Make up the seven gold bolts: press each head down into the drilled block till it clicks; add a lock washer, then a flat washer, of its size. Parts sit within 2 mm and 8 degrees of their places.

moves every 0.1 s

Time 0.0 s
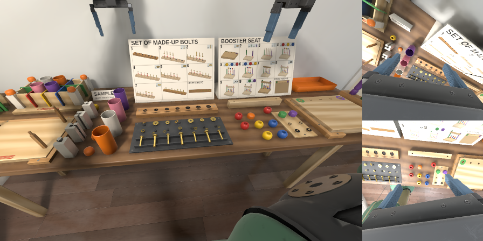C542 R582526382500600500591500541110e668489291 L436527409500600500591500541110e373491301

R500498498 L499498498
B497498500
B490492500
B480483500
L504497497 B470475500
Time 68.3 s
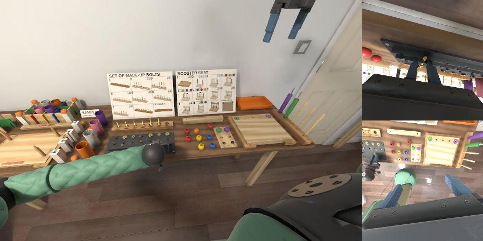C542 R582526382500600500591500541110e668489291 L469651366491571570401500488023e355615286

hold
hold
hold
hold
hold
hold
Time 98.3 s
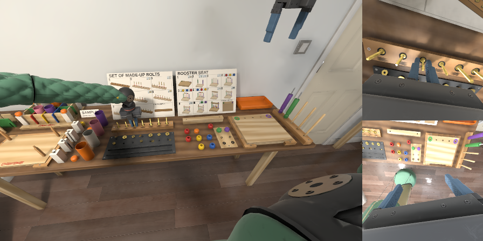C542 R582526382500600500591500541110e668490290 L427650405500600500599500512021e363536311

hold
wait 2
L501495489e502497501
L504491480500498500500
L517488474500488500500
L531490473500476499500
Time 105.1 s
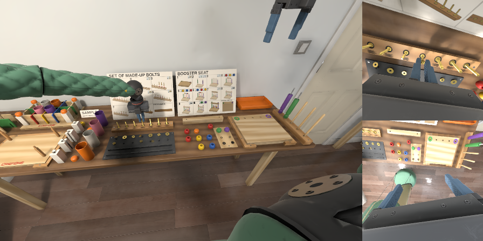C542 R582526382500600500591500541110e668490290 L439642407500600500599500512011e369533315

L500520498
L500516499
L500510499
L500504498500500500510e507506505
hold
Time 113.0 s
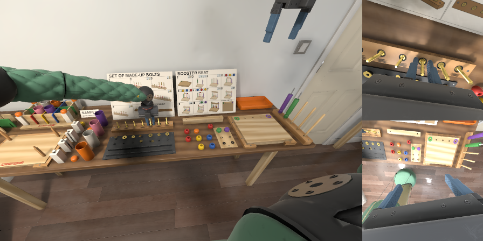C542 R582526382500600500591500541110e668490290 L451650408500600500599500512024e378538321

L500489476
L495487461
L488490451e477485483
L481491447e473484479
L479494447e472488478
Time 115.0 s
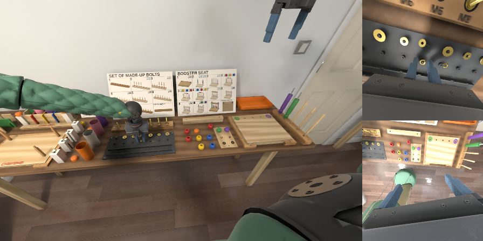C542 R582526382500600500591500541110e668490290 L443652376500600500599500512024e360530307

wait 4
L499498499
hold
hold
hold
L502487501
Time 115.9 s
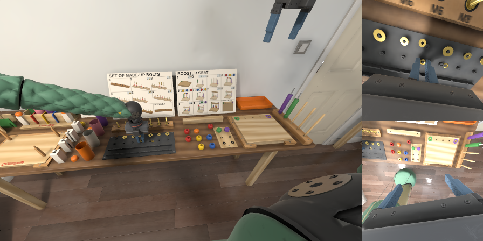C542 R582526382500600500591500541110e668490290 L443652376500600500599500512014e360530307

L505476505e507490503
L517471518e517491511
L529473532e530499522
L537475541e539504528
L537479543e541506528
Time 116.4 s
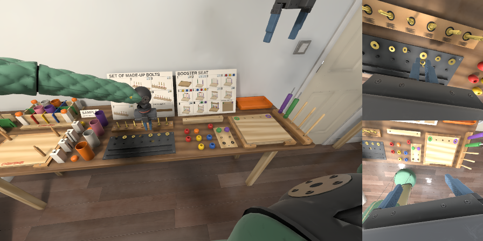C542 R583526382500600500591500541110e668490290 L455639391500600499599501512014e369526314

L533481544e540509526
L527484543e539511524
L514494534e529515518
L503501524e519517513
L497505513e510516508
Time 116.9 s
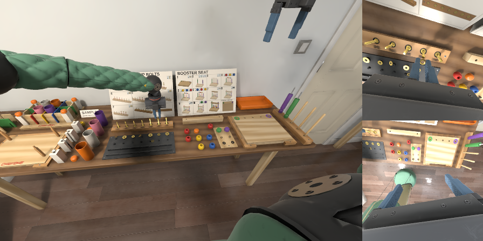C542 R582526382500600500591500541110e667489290 L463636409500600499599500512014e383530323

L498504504e508511506
L500504499e506508504
L501503498
L500503498
L499503499
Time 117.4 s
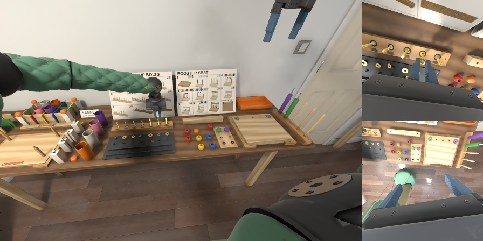C542 R582526382500600500591500541110e668489290 L463638409500600500599500512014e385531324

L499502499
hold
hold
hold
L500509498
L500520499
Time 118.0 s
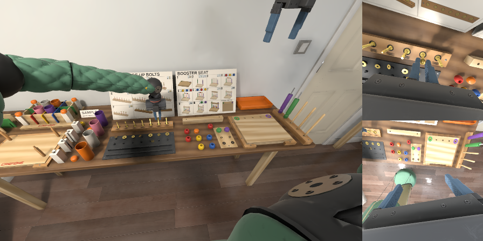C542 R582526382500600500591500541110e668489290 L464640410500600500599500512014e385533324

L499525499
L499522499
L499513499
L499504498501500500510
L499499498
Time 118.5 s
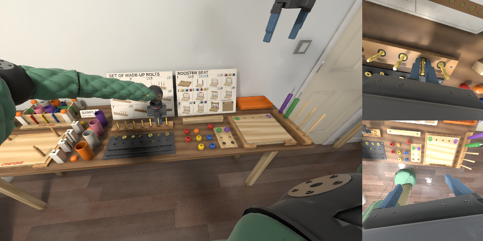C542 R582526382500600500591500541110e668489290 L464650409500600500599500512014e386539325

hold
hold
hold
L500499499
hold
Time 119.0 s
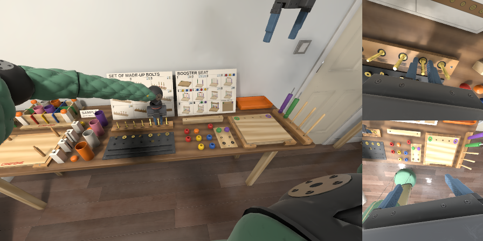C542 R582526382500600500591500541110e668489290 L463650409500600500599500512024e386539325

hold
hold
L500494490
L501491481500497499500e498492498
L499489471500484499500e494485495
L498489466500470500500
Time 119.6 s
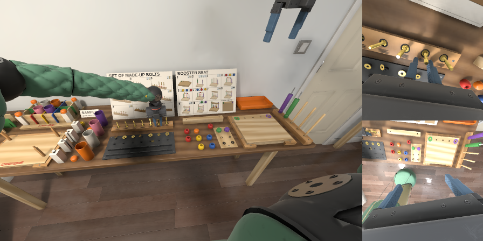C542 R582526382500600500591500541110e668489290 L464648403500600500598500521024e383534323

L496492467500459500500
L494496472500454500500
L493497474499450500500e499485496
L493497474499450499500e500483496
L494496474500450499500
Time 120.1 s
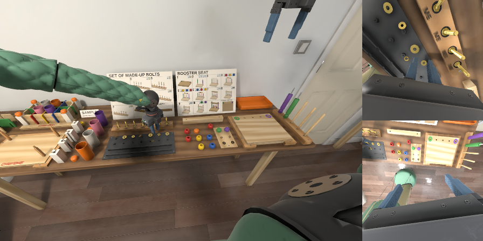C542 R582526382500600500591500541110e668489290 L461646388500600500552500586024e379522319

L493498473500453500500
L493500475500463500500
L494502479500476500500
L497502488500488500500
L499500495
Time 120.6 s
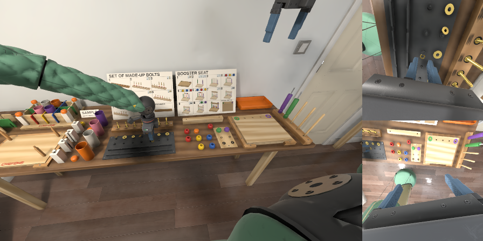C542 R582526382500600500591500541110e668489290 L459647378500600501497499600024e378516316

Le505504504
hold
hold
L500508499
L500517499
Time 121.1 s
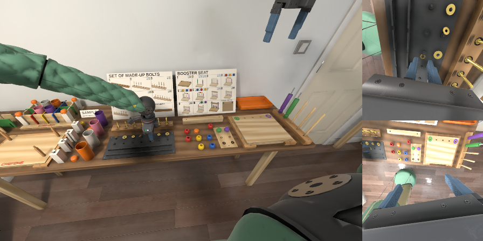C542 R582526382500600500591500541110e668489290 L459648378500600500497500600024e378516316

L500519499
L499513499e499523506
L499507499500500500500e494523503
L499503498e494520502
Le497514502
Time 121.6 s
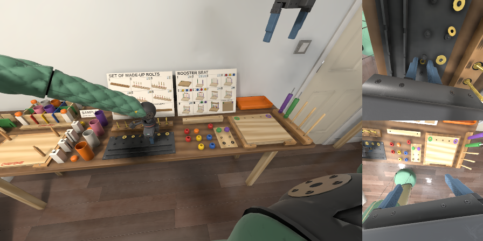C542 R582526382500600500591500541110e668489290 L459654378500600500497500600024e376524317

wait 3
L500500499
hold
hold
L500500499500500500493
L500499499500500500489
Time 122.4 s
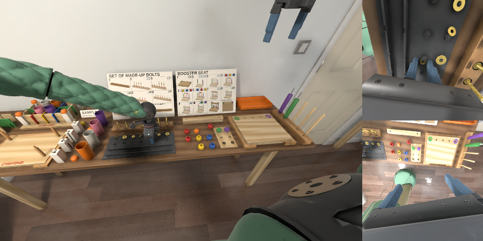C542 R582526382500600500591500541110e668489290 L459654378500600500497500600024e376525318

hold
hold
hold
hold
L500488499
L501477501500504500500
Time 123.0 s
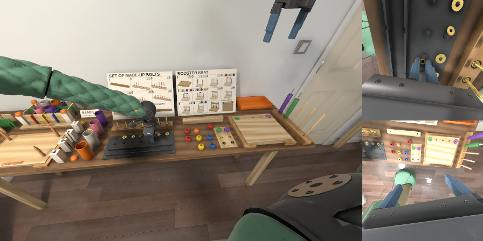C542 R582526382500600500591500541110e668489290 L459652378500600500497500600015e376524317

L508470511500520500500
L516471521500538500493
L521476528500548500500e507528511
L521482530500551500500
L521485530500552500500
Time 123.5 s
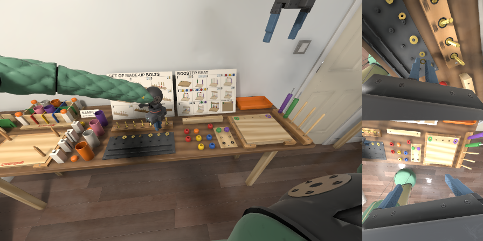C542 R582526382500600500591500541110e668489290 L468640391500600499565501576014e377529319

L522484530501552500500
L520485532501550500500
L518487535500546500500e529520517
L511493533500532500500e528516515
L504502526
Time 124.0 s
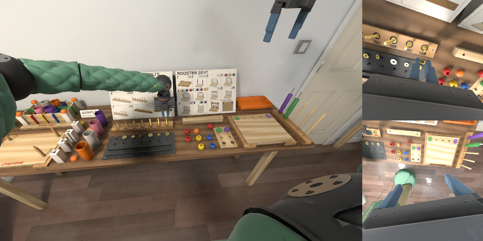C542 R582526382500600500591500541110e668489290 L476635408500600499599500513014e388536326

L499505514501503500500
L498504505
L498502500
L499503498
L500504498
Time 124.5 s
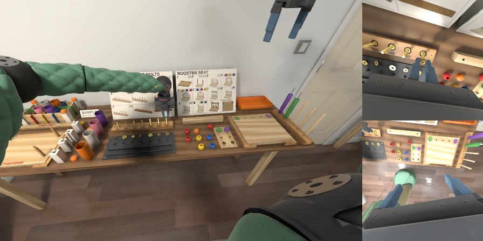C542 R582526382500600500591500541110e668489290 L476638411500600500599500512014e390538327

L500504498
L500502499
hold
hold
hold
L499509498
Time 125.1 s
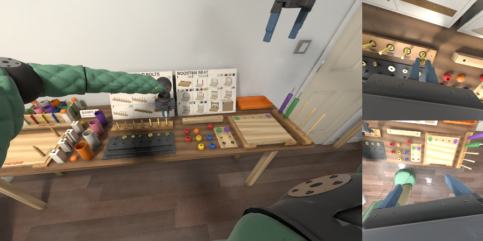C542 R582526382500600500591500541110e668489290 L476639411500600500599500512014e391539327

L500520499
L500525499
L499521499
L499514499
L500505498501500499510
